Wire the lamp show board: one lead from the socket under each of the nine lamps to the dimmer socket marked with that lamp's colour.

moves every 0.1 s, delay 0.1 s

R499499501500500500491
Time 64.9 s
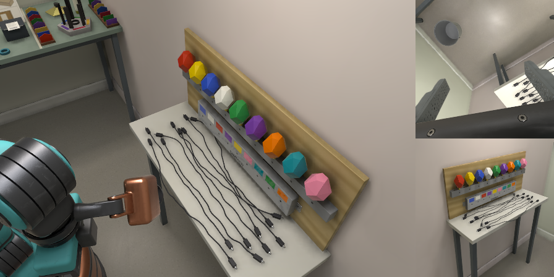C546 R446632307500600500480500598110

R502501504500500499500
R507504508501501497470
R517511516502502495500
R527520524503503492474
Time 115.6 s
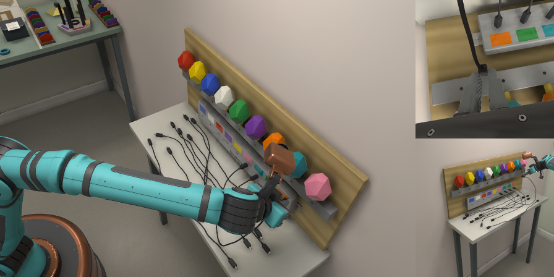C546 R551684373561562550437499577011

R522493491
R511496498
hold
hold
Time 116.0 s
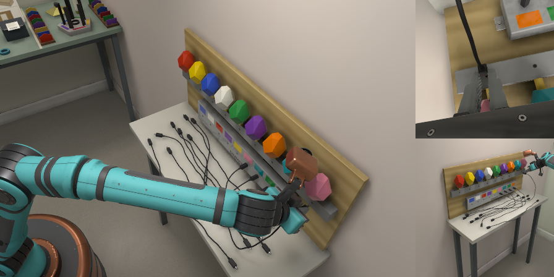C546 R561682368565562544444500583011

hold
R499499501
hold
hold
R499499502
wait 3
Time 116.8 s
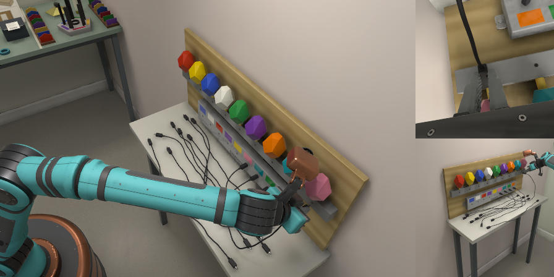C546 R561682368566562544444500583011

R500497503499501501500
R502496504498501502500
R504496506
R506497506
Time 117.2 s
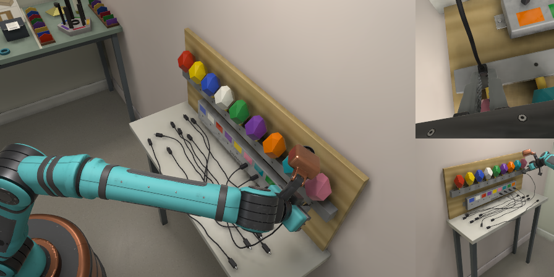C546 R562682369565563542445500584011

R506498506
R507498506
R510499508501500499500
R512500509501500498500
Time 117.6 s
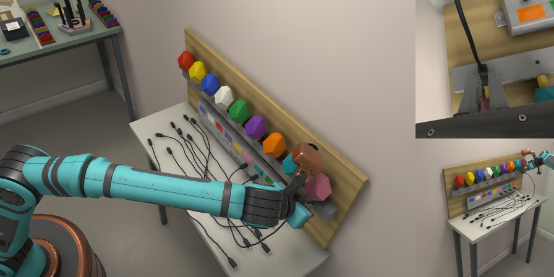C546 R564681370564564542445500584011

R511501508
R508501506
R506501505501500498500
hold
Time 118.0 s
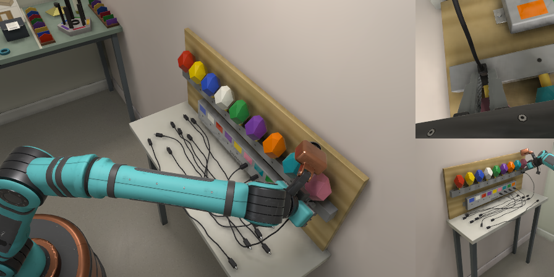C546 R566681371564564542445500583011

hold
R502500502
R499500501500500499500
R499499501
R499499501500500500511
hold
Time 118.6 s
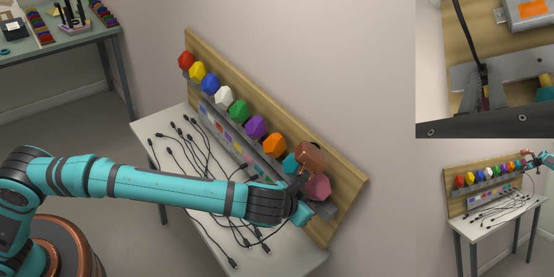C546 R566681371565563542445500584011

hold
hold
R497498500
R494497498
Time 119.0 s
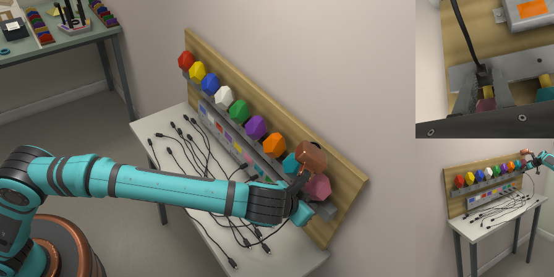C546 R566681372565563543445500583022

R488495495
R477492494
R466491497
R456495509500499500500
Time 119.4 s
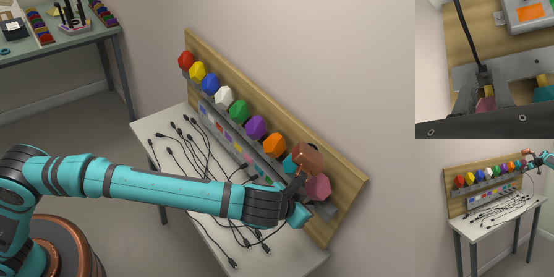C546 R564681370565563543445500583022

R452501523500497500497
R453510538500496500500
R457517546500496500500
R461522551500495500500
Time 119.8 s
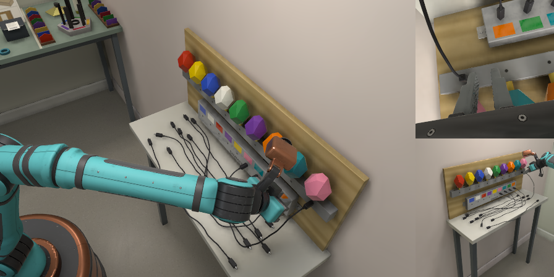C546 R547681376564563544443500582019

R464524554500495500500
R464524554500494500500
R464524555500494500500
R464524554500493500500
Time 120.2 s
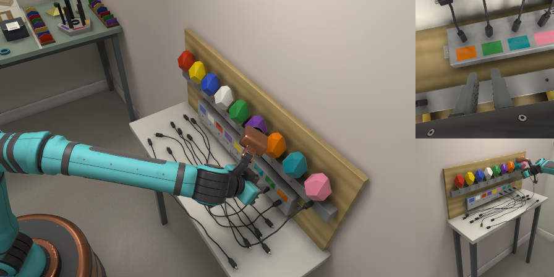C546 R536688391562563547439500579019

R464524555500493500500
R464525555501492500500
R464524555501492500500
R465526554501492500500
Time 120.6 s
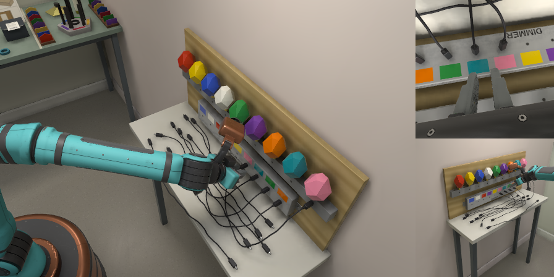C546 R523697410558562552433501574019

R466527554500492500500
R468528554500493500500
R470530553500493500500
R472530551501493500500
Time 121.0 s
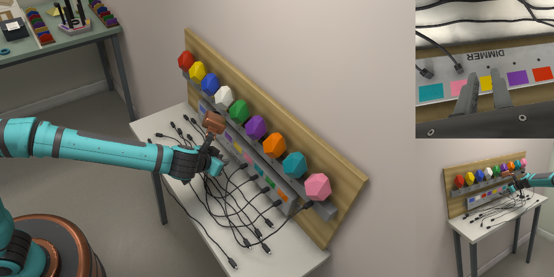C546 R510708431553562558426501567019

R473529547501494500500
R478523537501495500500
R483516526
R491508513
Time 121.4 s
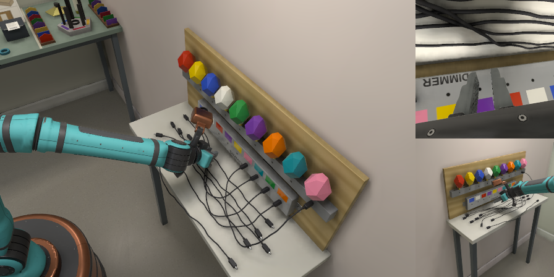C546 R501718448549561562421501562019

R495503505500499501500
hold
R499499500
hold
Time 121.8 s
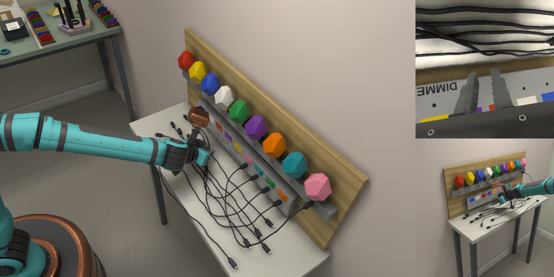C546 R498721451548562563420500560019

R500499500
R500504501
R501510503
R502519505
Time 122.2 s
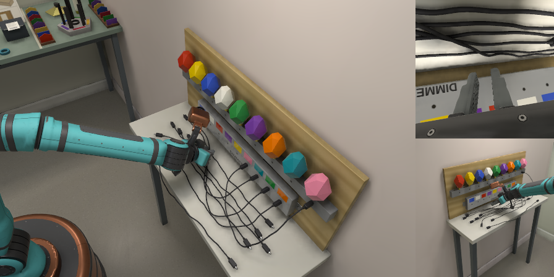C546 R498721451547562563420500560019

R502523505
R501520504
R500513502
hold
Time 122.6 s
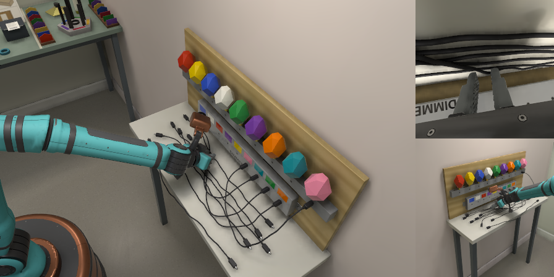C546 R499729453547562563420500560019

R499502500
hold
hold
R500499499500500500481
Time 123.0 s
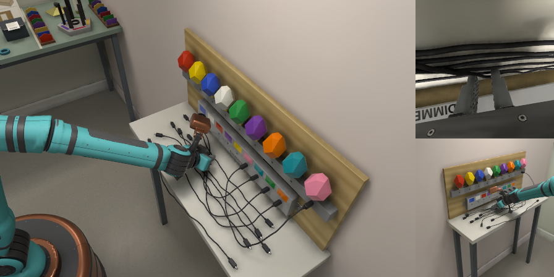C546 R499730453547562563420500560019

hold
hold
R499498500
hold
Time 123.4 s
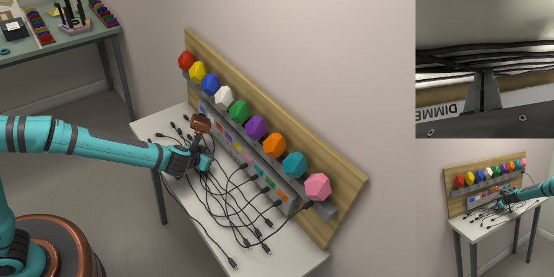C546 R499730453547562563420500560002

R497496498
R495493496
R492487491
R489482487
R484482481
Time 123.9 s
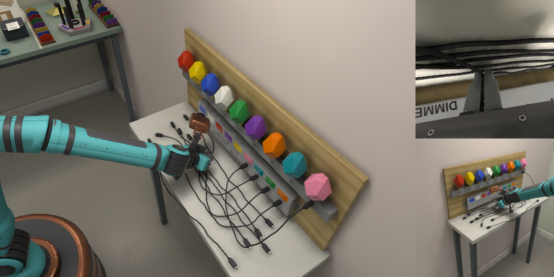C546 R498729452547562563420500560002

R481485477
R478490474
R477495472
R477500473
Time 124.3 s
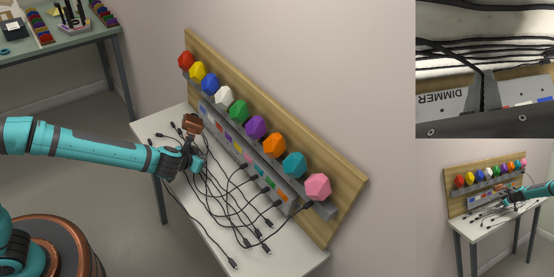C546 R492723445547562563420500560002

R479505475
R483510481
R487513485
R491512490
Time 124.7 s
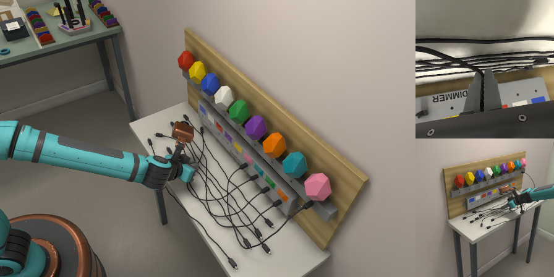C546 R486724437547562563420500560002

R494509493
hold
hold
hold
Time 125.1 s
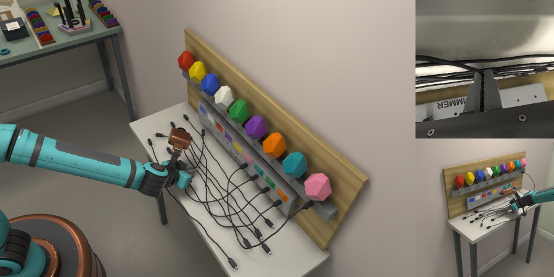C546 R483729433547562563420500560002

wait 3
R499499499
hold
hold
R500499499500500499516
hold
hold
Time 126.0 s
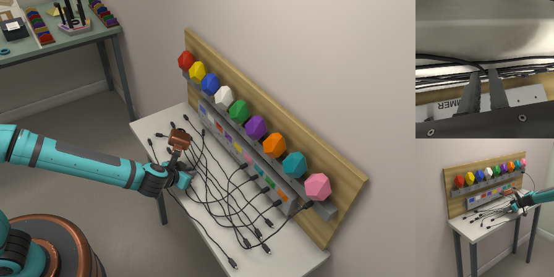C546 R483729433548562563420500560018

R499498500
R499496500
R498492500
R497486500
R496479500500499500500
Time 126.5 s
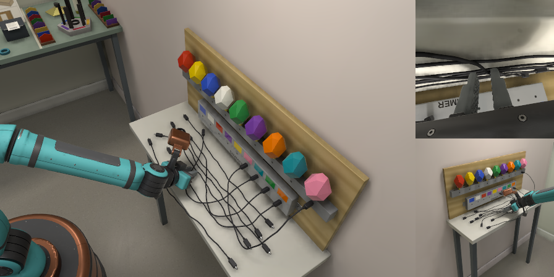C546 R483728433548562563420500560018

R496477508500496500503
R497480521500492500500
R499488537500488500504
R501496551500484500500
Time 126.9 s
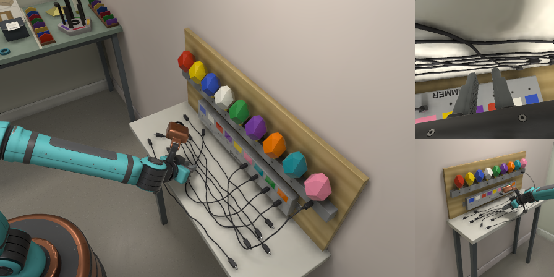C546 R482721435545562565418500557021

R502500560500481500500
R503503564500480500500
R502503563501481500500
R502503560501482500500
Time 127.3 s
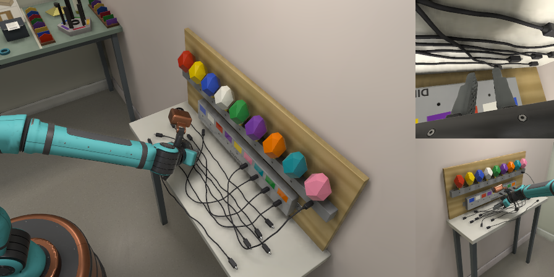C546 R483721451533562571409501542023

R501502550501484500500
R501502537501488500500
R500500523501492500500
R500499511
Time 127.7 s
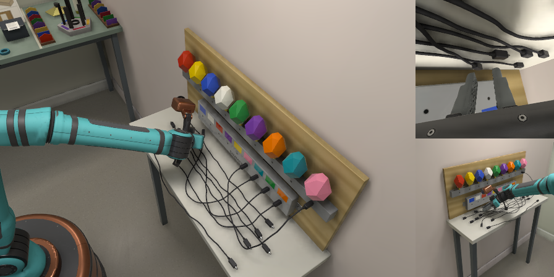C546 R483722472517562577402501521023

hold
R500498500500500500500
hold
R499499500
hold
